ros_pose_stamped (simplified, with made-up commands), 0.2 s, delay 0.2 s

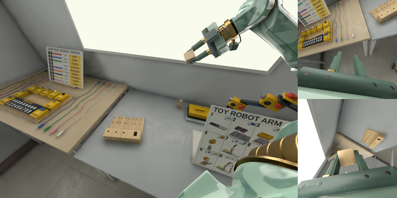R 484 -422 408, 57 40 -72, -82 26 -50, 38. L 515 424 284, 57 -41 -71, -82 -35 -46, 33. Base. Head -29 42. Camera 183 -38 561, 65 -37 -67, -49 -87 0
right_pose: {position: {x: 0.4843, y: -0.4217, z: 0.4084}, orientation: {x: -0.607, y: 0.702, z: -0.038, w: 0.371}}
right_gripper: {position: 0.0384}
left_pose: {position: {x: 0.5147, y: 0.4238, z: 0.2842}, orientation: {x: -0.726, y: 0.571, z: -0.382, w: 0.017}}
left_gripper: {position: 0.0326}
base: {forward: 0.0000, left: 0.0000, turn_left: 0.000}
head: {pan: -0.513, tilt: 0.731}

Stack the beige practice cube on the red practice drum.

right_pose: {position: {x: 0.4822, y: -0.4246, z: 0.4089}, orientation: {x: -0.606, y: 0.702, z: -0.038, w: 0.373}}
right_gripper: {position: 0.0287}
left_pose: {position: {x: 0.5134, y: 0.4216, z: 0.2861}, orientation: {x: -0.726, y: 0.572, z: -0.382, w: 0.018}}
base: {forward: -0.0391, left: -0.0433, turn_left: -0.072}
head: {pan: -0.512, tilt: 0.732}
